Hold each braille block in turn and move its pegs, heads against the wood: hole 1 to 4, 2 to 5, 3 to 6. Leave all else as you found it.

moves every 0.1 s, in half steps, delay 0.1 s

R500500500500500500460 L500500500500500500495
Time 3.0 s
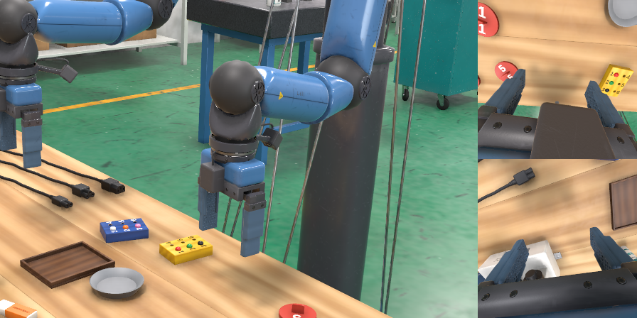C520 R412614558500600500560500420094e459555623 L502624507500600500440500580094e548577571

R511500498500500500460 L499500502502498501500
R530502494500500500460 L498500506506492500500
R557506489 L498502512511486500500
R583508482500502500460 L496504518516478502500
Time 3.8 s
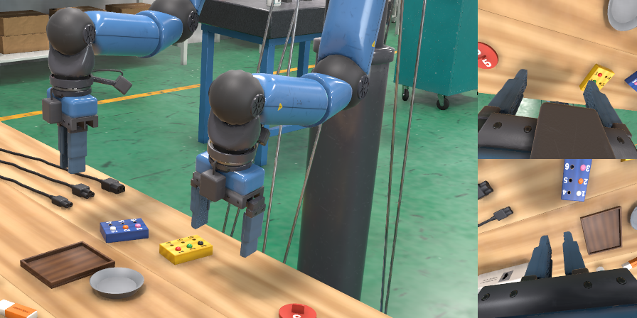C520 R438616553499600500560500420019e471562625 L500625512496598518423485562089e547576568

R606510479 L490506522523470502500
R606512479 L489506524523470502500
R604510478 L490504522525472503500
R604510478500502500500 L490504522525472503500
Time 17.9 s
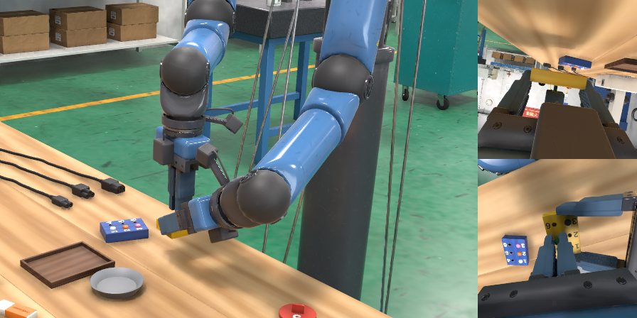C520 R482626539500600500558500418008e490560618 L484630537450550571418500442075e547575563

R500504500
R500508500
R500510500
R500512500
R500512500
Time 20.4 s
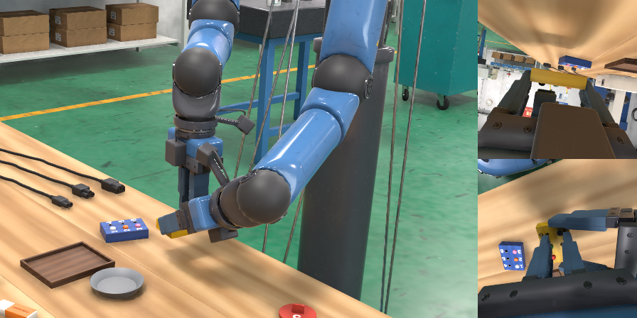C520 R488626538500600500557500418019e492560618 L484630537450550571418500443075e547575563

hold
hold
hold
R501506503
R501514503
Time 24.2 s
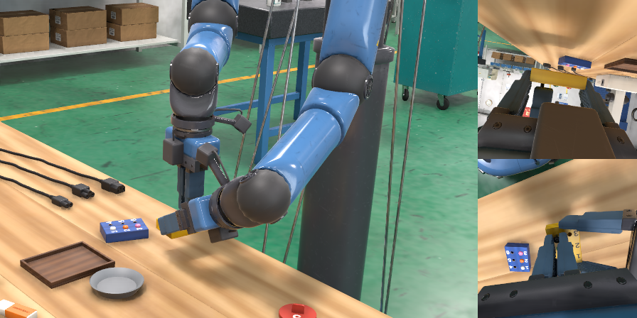C520 R486627542500600500558500418008e491563621 L484630537450550571418500442075e547575563

R499512502
R499512502
R502510501
hold
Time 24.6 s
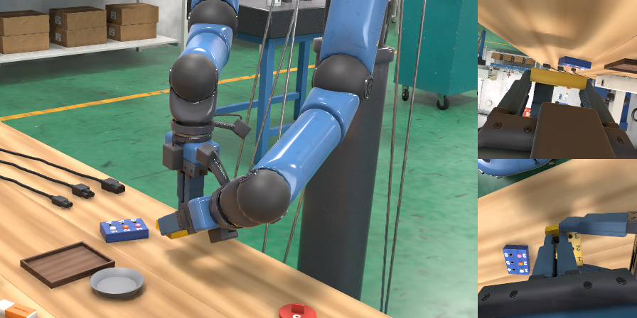C520 R486629542500600500558500418008e491563621 L484630537450550571418500442075e547575563

hold
hold
R499502502500500500510
R499500502
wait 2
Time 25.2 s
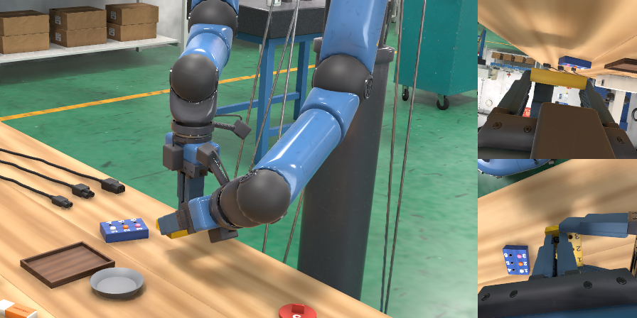C520 R486629542500600500557500418010e491563621 L484630537450550571418500442075e547575563

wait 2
R502500501
R502498501
R502490501
R500482500
R494478504 L502506501
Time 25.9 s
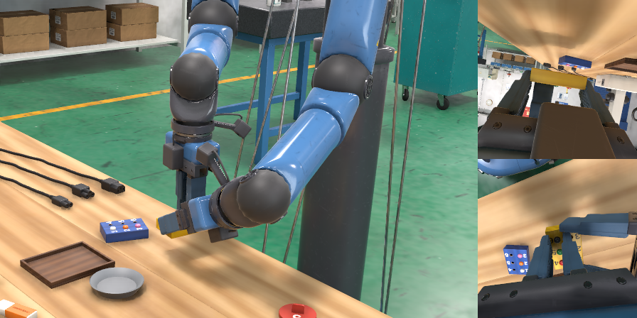C520 R486629542500600500557500418018e491563622 L484630537450550571418500443075e547575563

R488478510 L505514504
R478476524499506496500 L507530505
R468474540497514490500 L507544505
R465478555497520486500 L505544504
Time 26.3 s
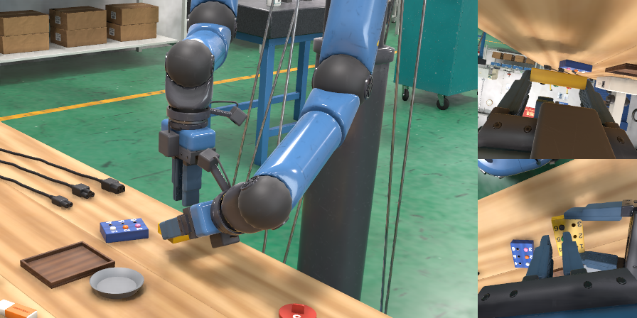C520 R483624545501600500556499417018e490565625 L485634537450550571418500443075e547574562

R465484562494526481500 L502536501498498499500
R469492555493530478500 L502524501
R474498542495530479500 L500512500500500500515
R485500524498518487500 L500504500
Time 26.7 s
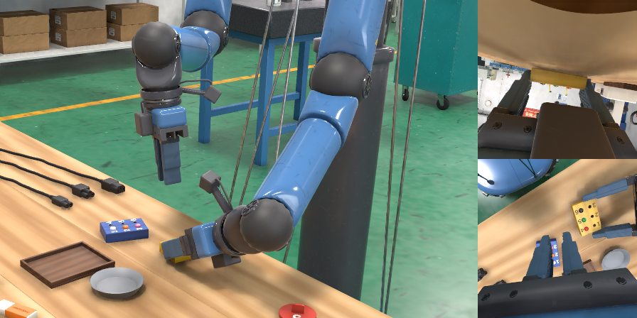C520 R476620556514599493539488409018e486571638 L486642538450550571419500442075e546573559

hold
hold
hold
hold
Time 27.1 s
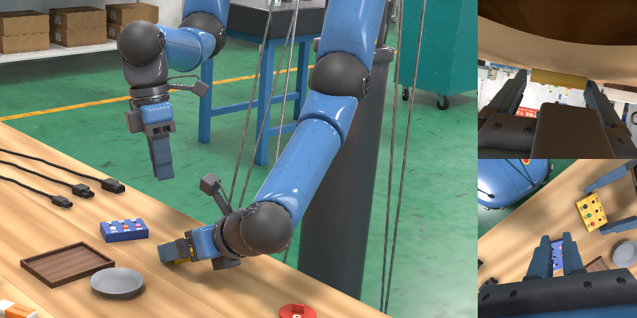C520 R474620559519598491530486406018e485572641 L486642538450550571418500442090e546573558

hold
hold
L500500500
R500500500499502497540 L501494498
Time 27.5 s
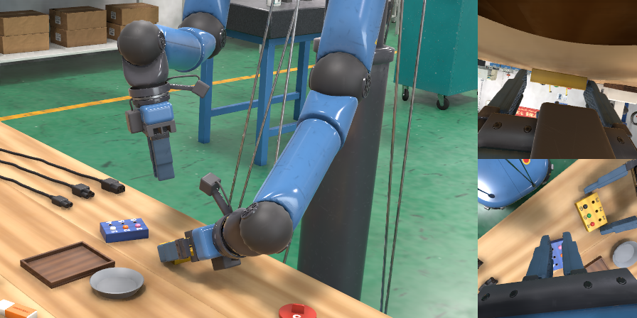C520 R474620560519598492531486406018e485572641 L486642538450550571418500442090e546573558

R498500499498508495540 L501482496
R494502500497514490540 L504470495498502499500
R491506501497520486540 L504456495496504501500
R490508503494526483540 L498456495493510502460
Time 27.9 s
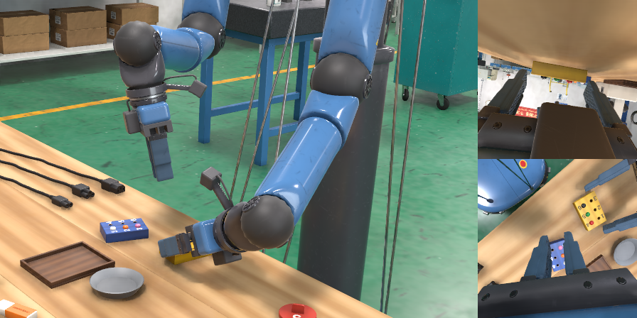C520 R473620559523597489525483404029e484572641 L486639537450550571418500443090e547574560

R489508502492530480540 L492468499488518504460
R487508502493530478531 L485480501483524505460
R487508500495530479500 L482490502481528506500
R487508500495530479500 L480492503478530507500
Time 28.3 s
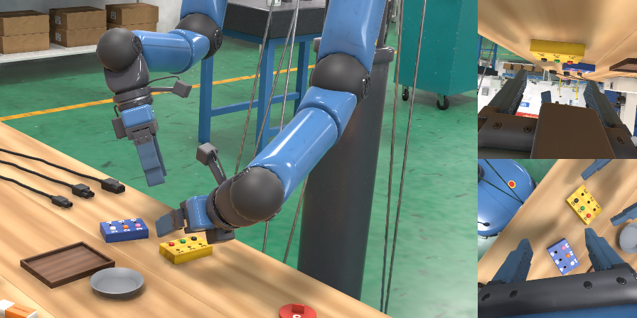C520 R471622560533592479501477403087e483574645 L485631536458556571412493453090e546574561

R487508500493530478500 L480492503477530504500
R485506501492530480500 L480492501477530504500
R485506501492530480500 L480492503478530507460
R487508502493530478500 L480492503478530507460
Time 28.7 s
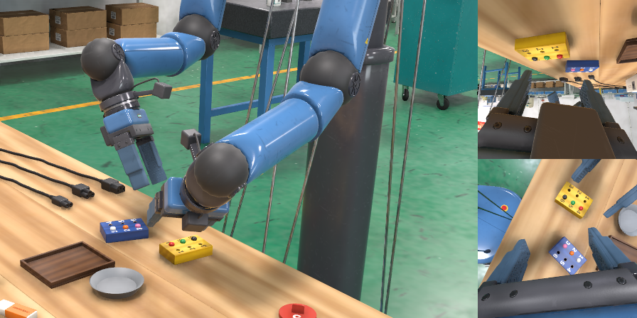C520 R468624559541585466475475407089e482575650 L480630537472566569404483477069e541573560

R485508501493530478500 L478492501477530504465
R484506498492530480500 L479492499477530504500
R485506499495530479500 L479494499478530507500
R485506501495530479500 L478494501478530507500
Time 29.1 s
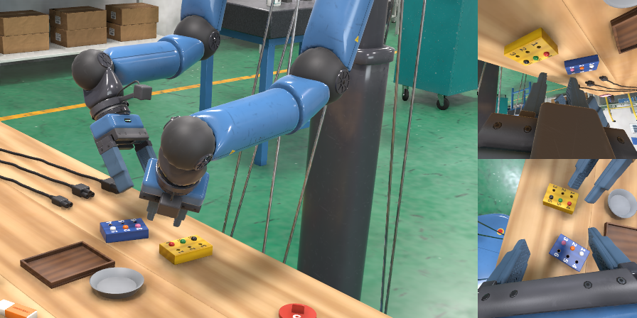C520 R464626559545575452450476417089e482576654 L476628537484577562403478503026e537572560

R483506500492530480500 L478492501477530504500
R485508501492530480500 L478490501477530504500
R483506500493530478500 L479490499478530507500
R483506500493530478500 L477492498478530507500
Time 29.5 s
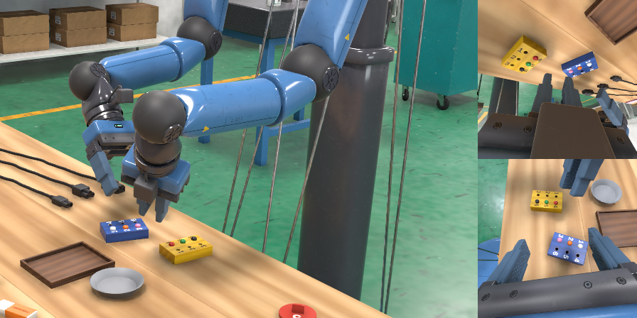C520 R461627559544566438429483432089e483577658 L471627537494586550407476529019e533571562

R482508502494530481500 L477492498477530504500
R483506500494528481500 L477492498477530504500
R483506500494528481500 L477492500479530505500
R485506501494524483500 L477490500479530505500
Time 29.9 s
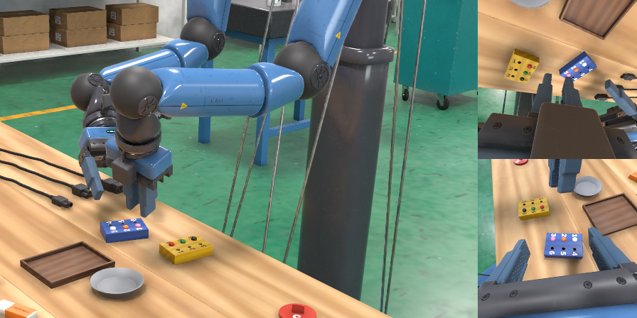C520 R457629559538556426414493450089e485577662 L466625536500593536418480553019e529570564

R489502500496516488500 L477490498478530507500
R493500502498510495500 L482492498483522506500
L492496499491510501500
hold
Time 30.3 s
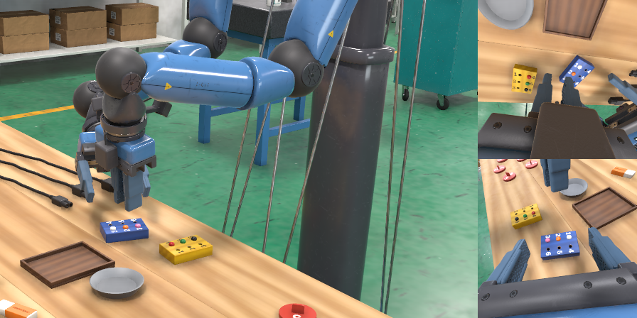C520 R454629560533550420407500462089e486578664 L461623536502598521432486572019e527570566

L500500500
hold
R504510495 L496498501497506501500
R508528490 L490496498490514503500
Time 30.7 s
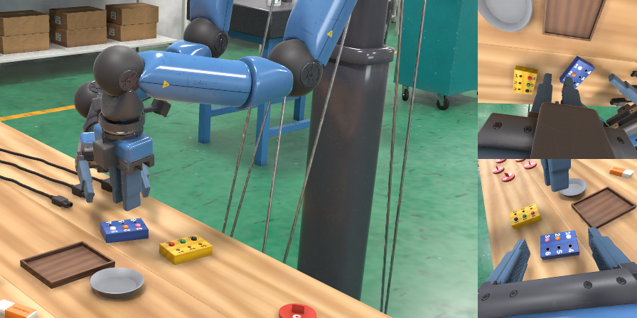C520 R454630559532550420407499463089e487578664 L461623536503598520433487573019e527570567

R511540487501500498500 L484492498483520505500
R509544486 L479492499481524506500
R507540488 L477492498482526504500
R503532491 L482492498483524505500
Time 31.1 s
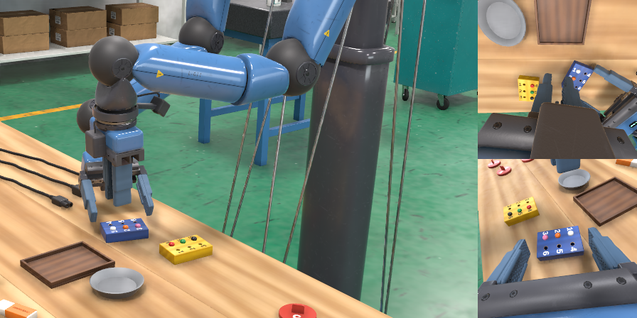C520 R456639557533550420407501462089e484577661 L457622536502600507446495584019e526570569

R502518494 L485492499488516504500
R503508499
hold
L500500500500500500500
